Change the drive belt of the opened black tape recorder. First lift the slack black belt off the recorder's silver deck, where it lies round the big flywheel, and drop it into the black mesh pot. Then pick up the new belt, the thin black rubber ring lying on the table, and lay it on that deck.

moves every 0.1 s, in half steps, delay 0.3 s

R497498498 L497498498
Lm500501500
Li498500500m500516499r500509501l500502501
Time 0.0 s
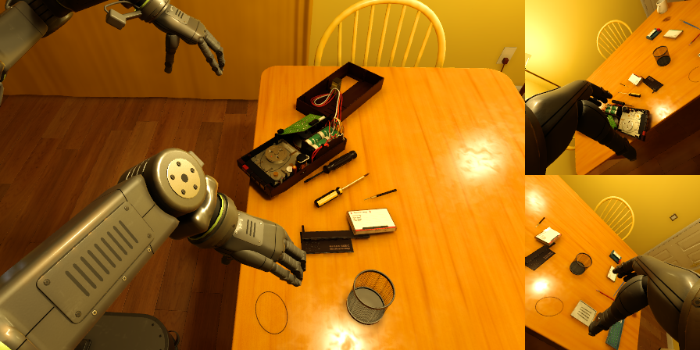C550 R497621311500600500600500494081t513490603i518589604m503590605r489590602l476588586e440560246 L464605405500600500400500506081t513510603i518411604m503411605r489410602l476412586e381591441

Li496500500m500537488r500536496l502520506
Li496500500m501547468r502554473l505545497
Li497500500m502535463r502544457l506551473
Lm501515473r502520462l503532461
Ll502510471
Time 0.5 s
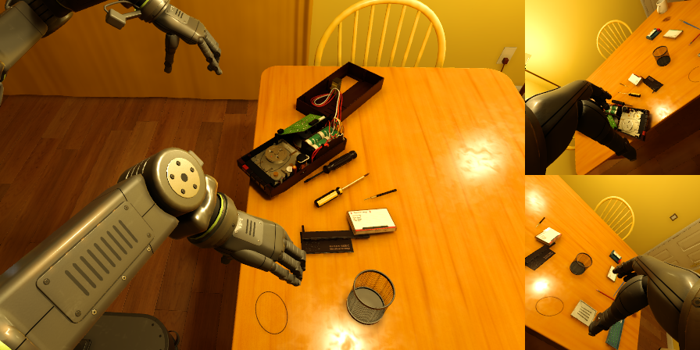C550 R496621312500600500600500494081t513490603i518589604m503590605r489590602l476588586e440560246 L464605405500600500400500506073t513510603i515411604m503439599r489435601l478425591e381591441

Lm500501495l500500486
Lm500500496r500499496
L498498499r500500498l500500498
L501502503l500500499
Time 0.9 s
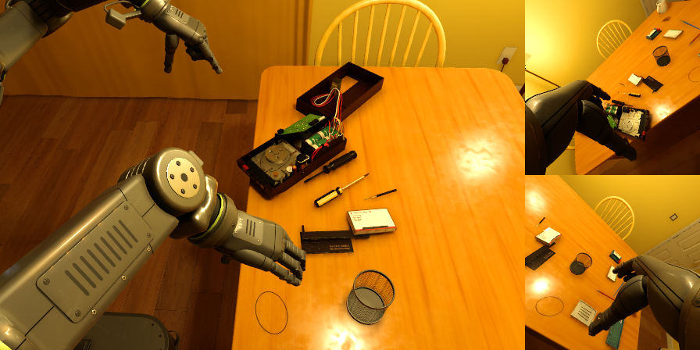C550 R496621312500600500600500494081t513490603i518589604m503590605r489590602l476588586e440560246 L464605405500600500400500506061t513511603i513411604m505463566r491467559l482468554e381591441

L505506508497500501500r500500499
L509512517495502501500
Re501500503 L513518524492502502500e501516498
L518528532492504502500e504524498
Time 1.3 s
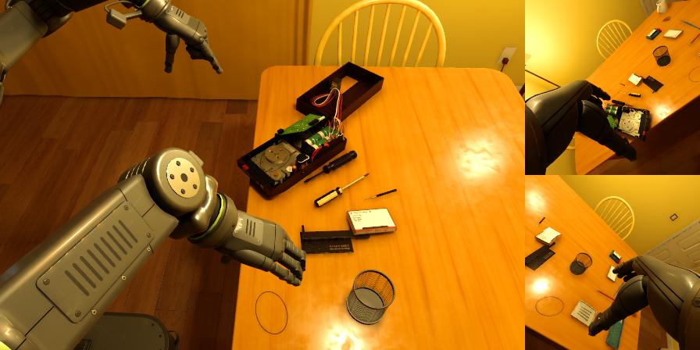C550 R496621312500600500600500494081t513490603i518589604m503590605r489590602l476588586e440560246 L464606405500600499400500506061t513511603i513411604m505463562r492467556l482468551e381591441

L524536538489504503500e507530497
L530546539487506502500e509532496
L535554539486508501500e513538494
L538564537486510501500e519540492
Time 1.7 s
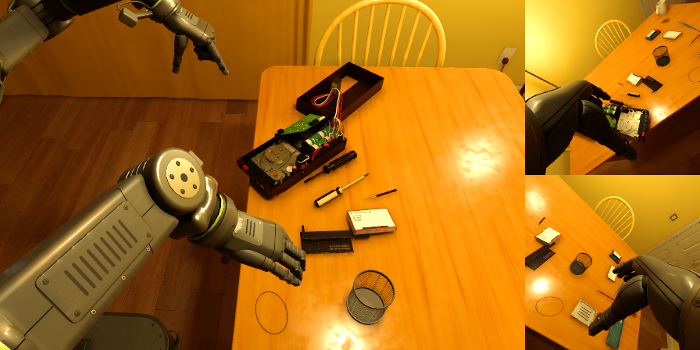C550 R496621312500600500600500494081t513490603i518589604m503590605r489590602l476588586e440560246 L468610410498600494400498508061t513511603i513411604m505463562r491467556l482468550e381595441

L543572533486512501500e527540490
L550580525488514500500e535540488
L555584517490516497500e540536487
L558586509493518496500e550536483
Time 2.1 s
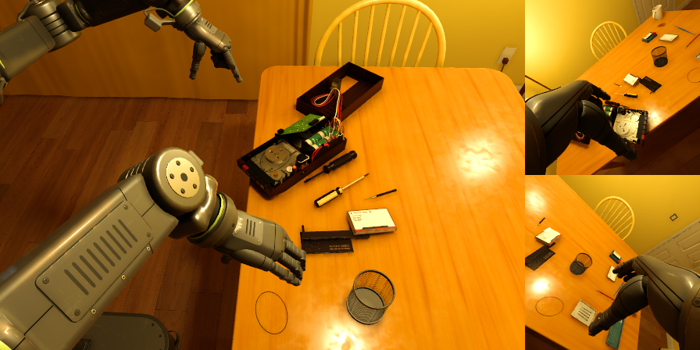C550 R496621312500600500600500494081t513490603i518589604m503590605r489590602l476588586e440560246 L473619416496599486401498513061t513511603i513411604m505463562r491467556l482468550e383600440

L560584501496518495500e553532481
L561580495501520494500e559524479
L561572492506520494500e562514479
L561562492511520493500e562506479
